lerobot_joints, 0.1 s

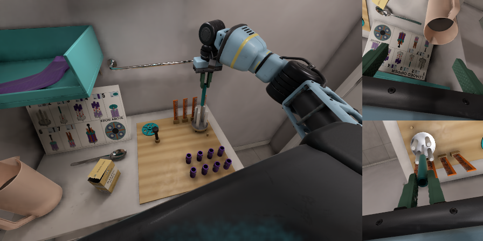R joints 93 37 -69 62 78 -103 32, 577 -340 301, 0 0 -100, 16 99 0, 17. L joints 95 76 -52 131 -88 103 -127, 355 348 431, 42 0 -91, 0 100 0, 110. Torso joints 515. Base. Camera 90 -30 642, 65 -26 -71, -37 -93 0
{"right_j1.pos": 93.0, "right_j2.pos": 36.9, "right_j3.pos": -69.4, "right_j4.pos": 62.1, "right_j5.pos": 77.7, "right_j6.pos": -103.5, "right_j7.pos": 32.1, "right_grip.pos": 16, "left_j1.pos": 95.4, "left_j2.pos": 75.8, "left_j3.pos": -52.0, "left_j4.pos": 130.7, "left_j5.pos": -87.6, "left_j6.pos": 102.7, "left_j7.pos": -127.0, "left_grip.pos": 100, "t1.pos": 515.3, "forward.pos": 0.0, "left.pos": 0.0, "turn_left.pos": 0.0}

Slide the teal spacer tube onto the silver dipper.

{"right_j1.pos": 92.4, "right_j2.pos": 37.0, "right_j3.pos": -69.4, "right_j4.pos": 62.3, "right_j5.pos": 77.5, "right_j6.pos": -103.0, "right_j7.pos": 32.2, "right_grip.pos": 12, "left_j1.pos": 95.4, "left_j2.pos": 75.8, "left_j3.pos": -52.0, "left_j4.pos": 130.7, "left_j5.pos": -87.6, "left_j6.pos": 102.7, "left_j7.pos": -127.0, "left_grip.pos": 100, "t1.pos": 515.3, "forward.pos": 0.0, "left.pos": 0.2, "turn_left.pos": 0.0}
